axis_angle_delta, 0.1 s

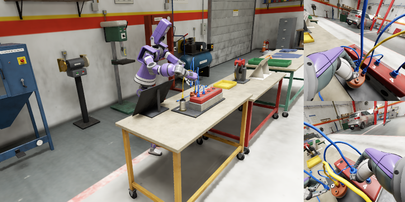R 555 -401 269, -7 71 -70, 100 10 0, 8, tips 14 31 124, 15 62 125, 7 45 63, -10 38 58. L 495 -248 176, 42 -57 -71, -80 -60 1, 3, tips 15 -34 124, 16 -57 125, 7 -45 63, -10 -38 58. Base. Camera 929 -2242 791, -37 86 -35, 93 37 -7

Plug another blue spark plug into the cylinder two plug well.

right position: 0.0 0.0 0.0; rotation: -0.95 0.28 -0.17 0.2; gripper: 0.0; thumb: 0.1 0.9 -0.2; index: 0.1 -0.9 -0.3; middle: 0.0 0.0 0.0; ring: 0.0 0.0 0.0
left position: 0.7 -1.2 -1.9; rotation: -0.96 0.20 0.19 0.2; gripper: 0.0; thumb: 0.2 -2.0 -0.7; index: 0.3 2.0 -0.9; middle: 0.0 0.0 0.0; ring: 0.0 0.0 0.0
base: 0.0 0.0 0.0
